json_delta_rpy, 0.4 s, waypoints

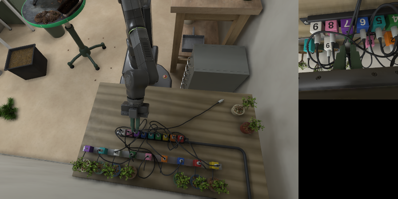R 646 99 90, 71 -1 -71, 2 100 0, 8. Base. Camera 785 221 740, -40 -11 -91, -11 99 -7

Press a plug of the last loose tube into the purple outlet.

{"arm": {"position": {"x": -0.2, "y": 0.2, "z": -6.7}, "rotation": {"roll": -0.1, "pitch": 0.1, "yaw": 0.1}, "grip": 0.00}, "base": {"forward": -0.1, "left": 0.0, "turn_left": 0.0}}
